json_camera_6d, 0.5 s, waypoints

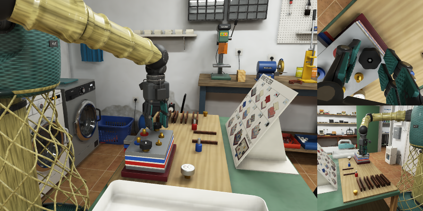R -7 61 822, 1 97 26, 92 -12 39, 44. Base. Camera 1266, 0 -96 -27
{"arm": {"position": [-0.007, 0.061, 0.822], "rotation": [-0.403, -0.228, 0.886, 0.915, -0.116, 0.386], "gripper": 0.044}, "base": [0.000, 0.000, 0.000]}

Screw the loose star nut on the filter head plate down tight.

{"arm": {"position": [-0.007, 0.061, 0.821], "rotation": [-0.988, -0.025, 0.150, 0.151, -0.253, 0.956], "gripper": 0.044}, "base": [0.000, 0.000, 0.000]}
